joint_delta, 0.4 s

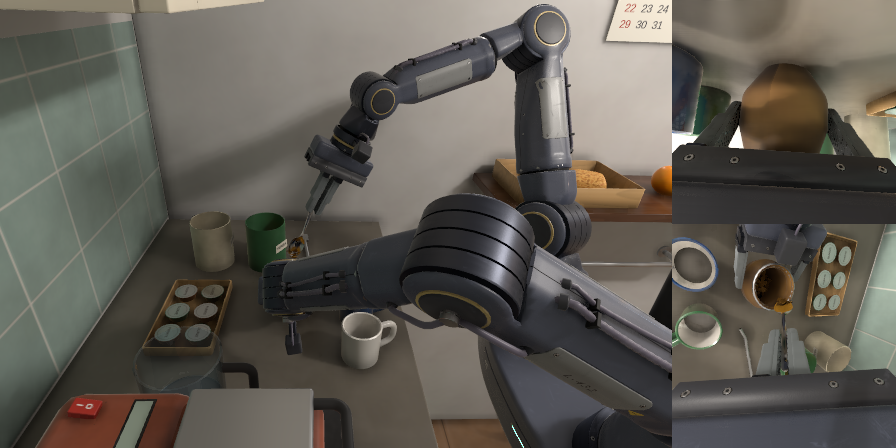R joints 54 10 60 106 -32 47 95, 482 -262 218, 44 8 -90, 88 18 44, 7. L joints -20 66 12 74 32 33 -93, 521 -215 50, 0 -76 -65, 100 0 0, 90. Torso joints 558. Camera 479 435 563, -5 -88 -48, -100 3 3

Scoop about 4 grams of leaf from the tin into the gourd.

R488524455444528530613493 L500500500500500500500492
